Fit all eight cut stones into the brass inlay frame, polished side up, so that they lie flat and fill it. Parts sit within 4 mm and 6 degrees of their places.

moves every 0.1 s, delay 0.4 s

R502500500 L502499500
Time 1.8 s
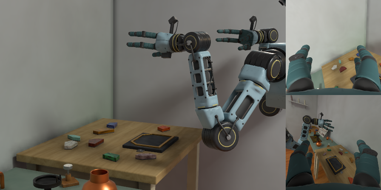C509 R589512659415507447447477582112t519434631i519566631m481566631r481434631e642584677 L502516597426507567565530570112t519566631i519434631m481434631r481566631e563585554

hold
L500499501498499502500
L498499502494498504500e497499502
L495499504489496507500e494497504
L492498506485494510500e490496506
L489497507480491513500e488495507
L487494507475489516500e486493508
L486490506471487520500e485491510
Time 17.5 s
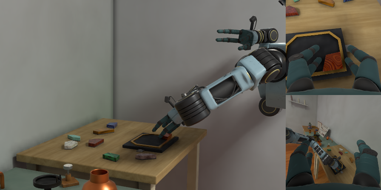C509 R590512659415507447447477582112t519434631i519566631m481566631r481434631e642583677 L522608655441573534551500586068t519542631i519458631m481459631r481540631e542565561

L500483498500499500500m500505500
L496477485500495500500
L489478470499489500500t500493499i500511499m500511499r500489499
L471484457499482500500t500499500i500501500m500501500r500499500
L454491450499476499500
L447496441500473499500
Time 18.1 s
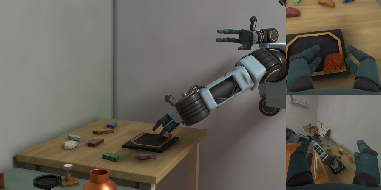C509 R589512659415507447447477582112t519434631i519566631m481566631r481434631e642583677 L522606655441573534550500586062t519539631i519461631m481461631r481539631e541565561

L450498432500472499500
L464499422500473499500
L477500416499475499500
L492505418499477499500
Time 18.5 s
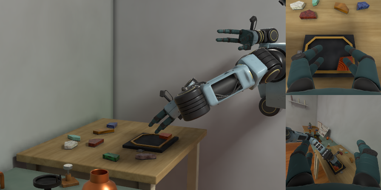C509 R590512659415507447447477582112t519434631i519566631m481566631r481434631e642584677 L515600644437574524536500593055t519536631i519465631m481465631r481535631e541559555

L501510425499480500500
L506513442499484500500
L507513459499489500500
L506511475499493499500
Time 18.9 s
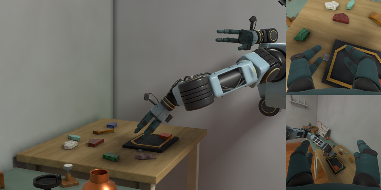C509 R589512659415507447447477582112t519434631i519566631m481566631r481434631e642584677 L500600619434575505506499600057t519537631i519463631m481463631r481537631e543548542

L505508486500496499500
hold
L503501497500499500500
hold
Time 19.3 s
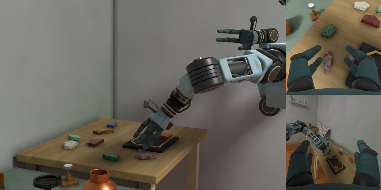C509 R590512659415507447447477582112t519434631i519566631m481566631r481434631e642584677 L501604598434575491487500599057t519537631i519463631m481463631r481537631e547535533

hold
hold
L502504500t500495500i500505500m500505500r500495500
L502509500
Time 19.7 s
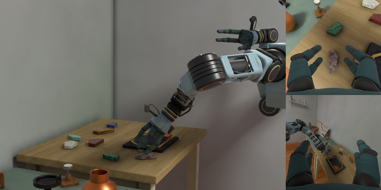C509 R589512659415507447447477582112t519434631i519566631m481566631r481434631e642584677 L502606595435576489483500599057t519537631i519463631m481463631r481537631e548533532

L502513500t500495500i500505500m500505500r500495500
L502514500500501500500t500495500i500505500m500505500r500495500
L501511499t500496499i500507499m500507499r500494499
Lt500486497i500521495m500522495r500479495
L502503500t500495499i500507499m500507499r500494499
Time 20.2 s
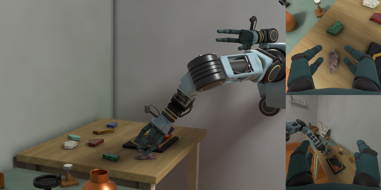C509 R590512659415507447447477582112t519434631i519566631m481566631r481434631e642584677 L502607594435576489483500599051t519533631i519466631m481466631r481534631e547533532

Lt500503501i500496501m500496501r500504501
Lm500490502r500509502
Lm500493501
Lm500497500
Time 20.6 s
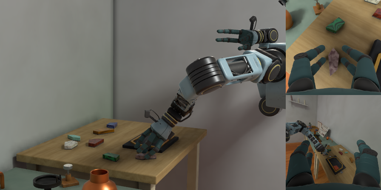C509 R589512659415507447447477582112t519434631i519566631m481566631r481434631e642584677 L502612594435576489484500599034t519526630i519476630m481476630r481525630e547535532

Lr500501500
Lt500489500i500510500m500511500r500489500
Lt500491498i500513497m500513497r500487497
Lt500497500i500504500m500503500r500497500
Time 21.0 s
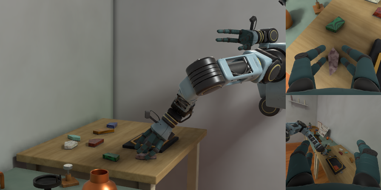C509 R589512659415507447447477582112t519434631i519566631m481566631r481434631e642584677 L502612594435576490484500599039t519528631i519473631m481472631r481528631e547536533

Lt500497500i500504500m500504500r500496500
Lt500489497i500515495m500517495r500483495
Lt500476489i500533482m500535482r500465482
Lt500472484i500539472m500543470r500457470
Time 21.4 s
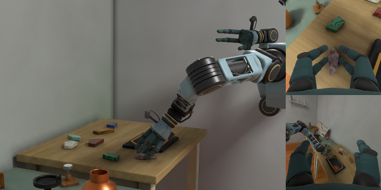C509 R589512659415507447447477582112t519434631i519566631m481566631r481434631e642584677 L502612594435576490484500599023t519520630i519481630m481480630r481520630e547536533

Lt500486492i500522485m500538477r500463477
L501495500t500511505i500485507m500501501r500499501
L501487500i500484507
L501477505500499500500r500498501
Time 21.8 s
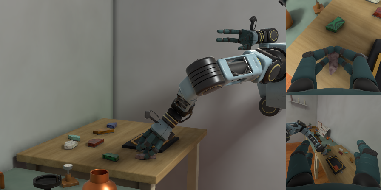C509 R589512659415507447447477582112t519434631i519566631m481566631r481434631e642584677 L502612594435576490484500599000t519507626i519497624m481482630r481518630e547536533

L502467514500498500500t500504502i500492503m500504500
L502465532500495501500r500496500
L504472554500492500500m500505499r500495499
L505482572500489500500m500505499e477574567
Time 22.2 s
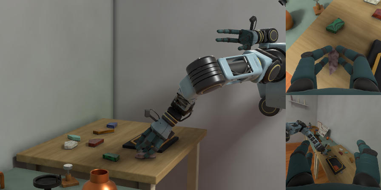C509 R589512659415507447447477582112t519434631i519566631m481566631r481434631e642584677 L502610594435576489484500599013t519516630i519487629m481480632r481520632e547535532

L507491584500487499500t500499500i500501500m500506499r500494499e476566589
L509495591500486500500m500506498r500494498e477541603
L510497593500487501500e482515608
L510498590500488502500m500507498r500493498e489495604
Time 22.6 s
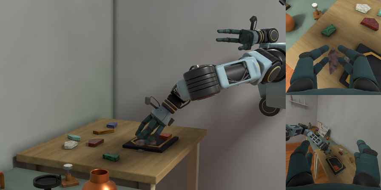C509 R590512659415507448447477582112t519434631i519566631m481566631r481434631e642584677 L502600605436576486478500598020t519518631i519482631m481480632r481520632e545541536

L508501583500489502500m500507498r500493498e498485597
L506504568500490501500m500508497r500492497e505481580
L504507550501493501500e508484560
L503507532501496501500e507487539
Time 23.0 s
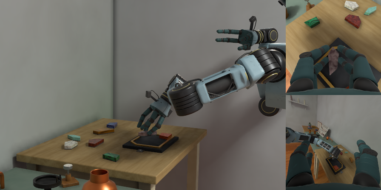C509 R589512659415507448447477582112t519434631i519566631m481566631r481434631e642584678 L504600634440576475463501593018t519517631i519483631m481480632r481520632e537558567

L502508518501498500500m500509497r500491497e505492522
L502506509e503495512
hold
L501501501501500500500m500510497r500490497
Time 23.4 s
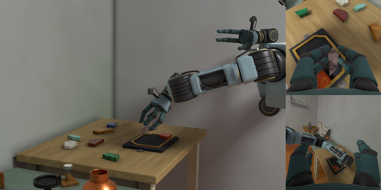C509 R590512660415507448447477582112t519434631i519566631m481566631r481434631e642583677 L506601656442575468453501588018t519517631i519483631m481481632r481519632e537553595

hold
Lm500510496r500489496
Lm500511496
hold
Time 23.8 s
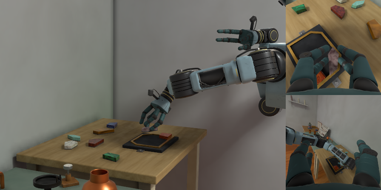C509 R590512659415507447447477582112t519434631i519566631m481566631r481434631e642583677 L506603659443575468452501587018t519517631i519483631m481481632r481519632e539551601

Lr500489496
L501499499m500512496r500488496
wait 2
L502502499500500501500t500502500i500498500m500511496r500489496
L502505499500500502500e501500503
L502509499e501499504
L502511499e501498505
L501511500e501497505
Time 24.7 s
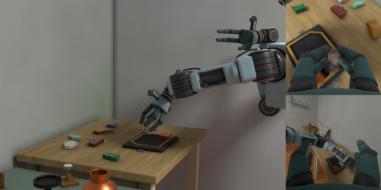C509 R590512659415507447447477582112t519434631i519566631m481566631r481434631e642583677 L506603659443576468452500587018t519517631i519483631m481481631r481519631e539551601

L501509500e501498505
L500506501e501497505
L501503501500500500500e500494505
L501501501e500495503
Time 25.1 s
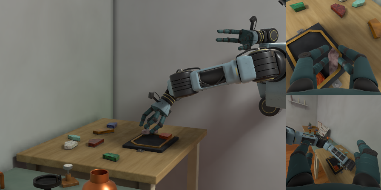C509 R590512659415507447447477582112t519434631i519566631m481566631r481434631e642583677 L506606659441575468452499587022t519519631i519481631m481481631r481519631e539551601

Lr500490496
hold
hold
hold
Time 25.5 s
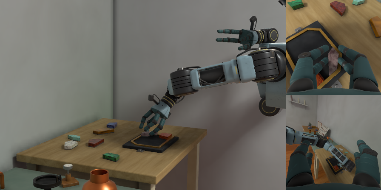C509 R590512659415507447447477582112t519434631i519566631m481566631r481434631e642583677 L506608659441574468451499587022t519519631i519481631m481480631r481519631e539550602

L501500500t500506500i500494500m500506496r500496497
Lt500513500i500487500m500496497r500506499
Lt500512500m500494498r500508499
Li500492500m500493499r500510500
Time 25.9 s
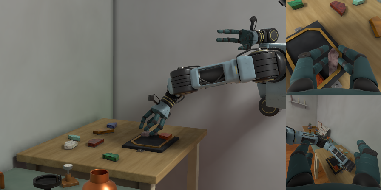C509 R590512659415507447447477582112t519434631i519566631m481566631r481434631e642584677 L506608659441574468451499587022t519519631i519481631m481480631r481519630e539549603

Lm500491501r500510500
Lm500493502r500507501
Lm500495502r500504502
Lm500497501
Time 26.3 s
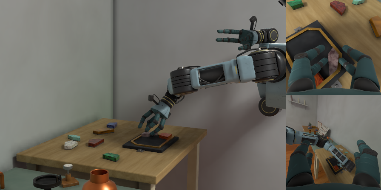C509 R590512659415507447447477582112t519434631i519566631m481566631r481434631e642584677 L506608659441574468452500587045t519531631i519470631m481476629r481524629e539549603

hold
hold
L501491500i500499500
L500482497500501500500
L494476485500507500500
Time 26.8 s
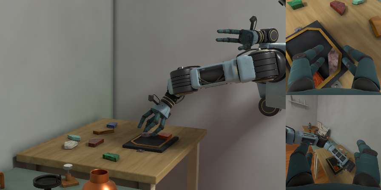C509 R590512659415507447447477582112t519434631i519566631m481566631r481434631e642583677 L506608659441574468452500587048t519532631i519468631m481468631r481532631e539549603

L485477469500514500500
L474484448500523500500
L466491433500530500500
L462496422499535499500
L461498418499538499500
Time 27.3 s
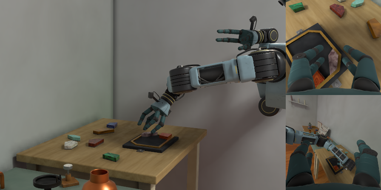C509 R590512659415507447447477582112t519434631i519566631m481566631r481434631e642583677 L505604659441575469453499588048t519532631i519468631m481468631r481532631e537547600

L461498416499539499500
L461499416500539499500
L461501416500539500500
L462505418500538500500
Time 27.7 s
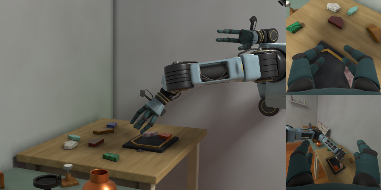C509 R590512659415507447447477582112t519434631i519566631m481566631r481434631e642584677 L495601640435575489482499598049t519532631i519468631m481468631r481532631e532541572

L466512429501532501500
L473519445501524501500
L482521466501515502500
L491521483
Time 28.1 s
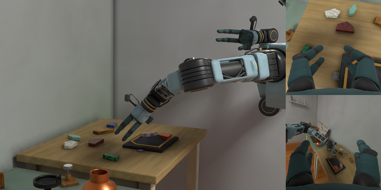C509 R590512659415507447447477582112t519434631i519566631m481566631r481434631e642584677 L482601614438576517526500596049t519532631i519467631m481468631r481532631e544535537

L498516494
L501511499
hold
hold
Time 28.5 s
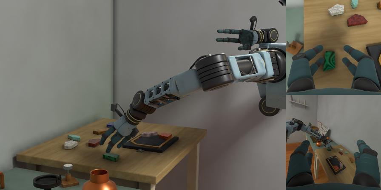C509 R589512659415507447447477582112t519434631i519566631m481566631r481434631e642584678 L473607595446576536555499584049t519532631i519467631m481468631r481532631e552532527

hold
L501500500
hold
hold
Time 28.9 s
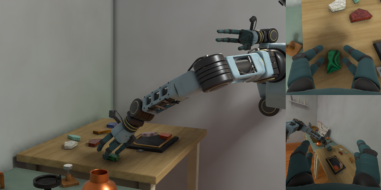C509 R590512659415507447447477582112t519434631i519566631m481566631r481434631e642584678 L472611593446575538557500582049t519532631i519467631m481468631r481532631e551533527

Lt500488500i500512500m500512500r500488500
Lt500495499i500507499m500507499r500493499
Lt500484495i500525493m500524493r500475492
Lt500495500i500505500m500504500r500495500
Li500501501m500497501r500502501
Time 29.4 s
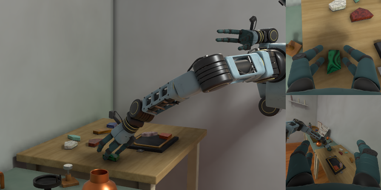C509 R589512659415507447447477582112t519434631i519566631m481566631r481434631e642584678 L472612593446575537557500582048t519532631i519468631m481468631r481532631e551533528

Lt500496499i500508498m500514496r500486496
Lt500483492i500527487m500532486r500468485
Lt500480490i500531482m500537481r500463480
L502495500t500507504i500488505m500502501r500499501
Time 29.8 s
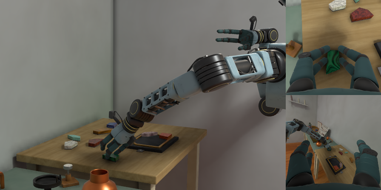C509 R589512659415507447447477582112t519434631i519566631m481566631r481434631e642584678 L472612593446575537557500582019t519519630i519483629m481476630r481523631e551533528

L502487500m500502501r500499501
L504477502500497500500i500483507m500503501r500498501
L509467506500491500500r500496500
L517466513500481500500m500505499r500495499
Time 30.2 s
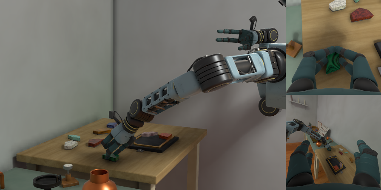C509 R589512659415507447447477582112t519434631i519566631m481566631r481434631e642584678 L472612593446575537557500582000t519509626i519498623m481478630r481522630e551533528

L526472521500469500500r500494499
L533482527500459500500i500499500m500506499
L536489531500453501500m500507499r500493499
L538494533500450502500m500507498r500493498
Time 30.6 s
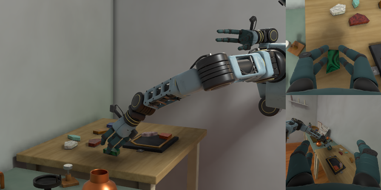C509 R589512659415507447447477582112t519434631i519566631m481566631r481434631e642584678 L473605594445576534552500585022t519520631i519481631m481477632r481524632e553532526

L540496533500449502500e457514563
L542497533500449501500m500508498r500492498
L542497533499449501500m500508498r500492498
L543498533499450500500m500509497r500491497
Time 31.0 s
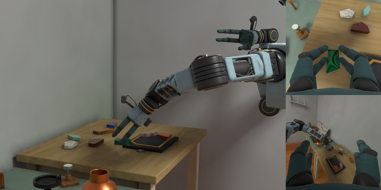C509 R590512659415507448447477582112t519434631i519566631m481566631r481434631e642584678 L483599602436576507511500599024t519520631i519480631m481477632r481523632e549533530

L544499534499450500500
L543501533499452500500m500510497r500490497e490510575
L540504530499456499500r500490497e495501569
L533505525499463499500e499496556
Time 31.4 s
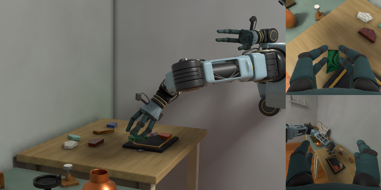C509 R589512659415507448447477582112t519434631i519566631m481566631r481434631e642583677 L495599612441576472455499589024t519520631i519480631m481477632r481523632e537538550

L524506518499473500500m500511497r500489497e501495541
L516506512500482500500r500489497e502497526
L510506507500489500500m500512496r500488496e502497517
L506505504e501497511
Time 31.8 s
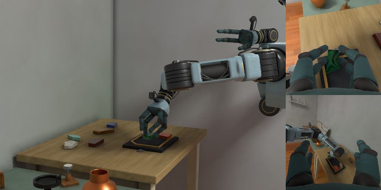C509 R589512659415507448447477582112t519434631i519566631m481566631r481434631e642583677 L509600621464576446416500555024t519520631i519480631m481477632r481523632e532541574

L504503502500497500500
Lm500513496r500487496
L502499500
Lm500514496
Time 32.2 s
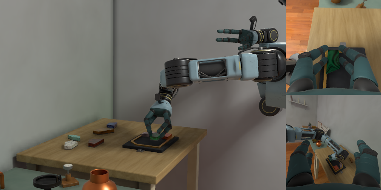C509 R589512659415507448447477582112t519434631i519566631m481566631r481434631e642583677 L514602625476575439407500536024t519520631i519480631m481477632r481522632e532540585

Lr500486496
Lt500503500i500498500m500512496r500488496
L501502500501499500500
L501505500e500497503
L501509500r500488496e501499504
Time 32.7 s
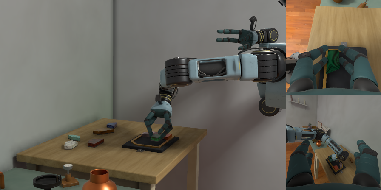C509 R589512659415507447447477582112t519434631i519566631m481566631r481434631e642583677 L515602625477575438406500534024t519520631i519480631m481478631r481522631e532539586

Re501500500 L501511500r500488496e501498506
L502510499r500488496e501498505
L502509499m500512496r500488496e500497505
L502505499r500488496e500496505
L502504499e500495504
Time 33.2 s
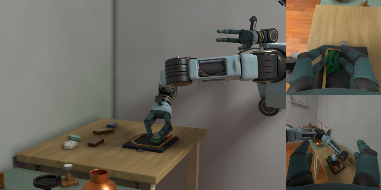C509 R589512659415507447447477582112t519434631i519566631m481566631r481434631e642584677 L514604626478576439406500534029t519523632i519478631m481478631r481522631e532539587

Lr500488496
L502500499
hold
Lm500512496
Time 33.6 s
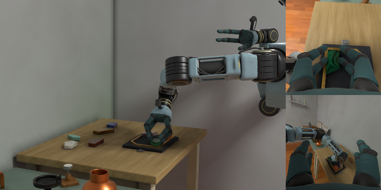C509 R590513659415507447447477582112t519434631i519566631m481566631r481434631e642584678 L515608625478576439406500534029t519523632i519478631m481478631r481523631e532538588

hold
hold
Lt500511500i500488500m500500498r500499498
Lt500513500i500486500m500496498r500504498
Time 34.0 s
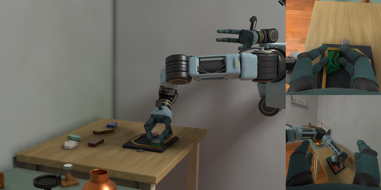C509 R590512659415507447447477582112t519434631i519566631m481566631r481434631e642584678 L515608625478576439406500534029t519523632i519478631m481478631r481523631e532537588

Lm500494498r500506498
Lm500493499r500507499
Lm500491501r500509501
Lm500492502r500507502
Lr500505502
Lr500503501
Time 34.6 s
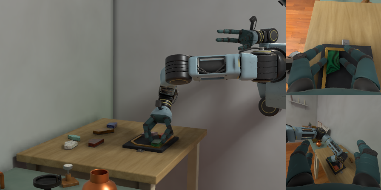C509 R589512659415507447447477582112t519434631i519566631m481566631r481434631e642584678 L515608625478576439406500534052t519534632i519466631m481474629r481526629e532537588

hold
hold
L501490500e500493501
L501481500e499484501
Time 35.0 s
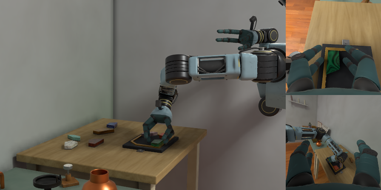C509 R590512659415507447447477582112t519434631i519566631m481566631r481434631e642584678 L515608625478576439406500534055t519536632i519464631m481465631r481535631e532537588

L502473499e500477500
L502471499e500475499
L502475499
L501482500
hold
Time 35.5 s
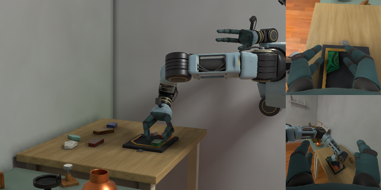C509 R589512659415507447447477582112t519434631i519566631m481566631r481434631e643583677 L515605625478576439406500534055t519536632i519464631m481464631r481535631e532535588

hold
L501498500
hold
hold
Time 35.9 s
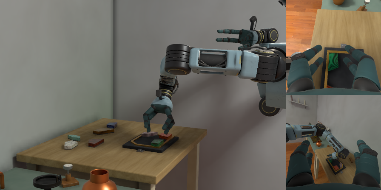C509 R590512659415507447447477582112t519434631i519566631m481566631r481434631e642584677 L515597625478576439406500534055t519536632i519464631m481464631r481535631e532528587

Re502501504
Re507501511
hold
hold
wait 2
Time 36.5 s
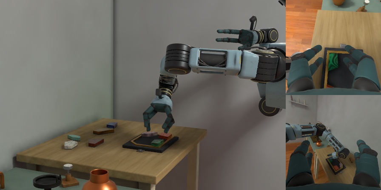C509 R590512659415507447447477582112t519434631i519566631m481566631r481434631e642584678 L515597625478576439406500534055t519536632i519464631m481464631r481535631e532528587

hold
B501505497
B502514491
B503525484
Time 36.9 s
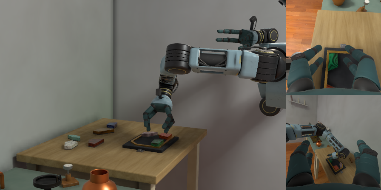C509 R590512659415507447447477582112t519434631i519566631m481566631r481434631e644584680 L515597625478576439406500534055t519536632i519464631m481464631r481535631e532528587

B505534478
B507543472
B508550467
B509556464
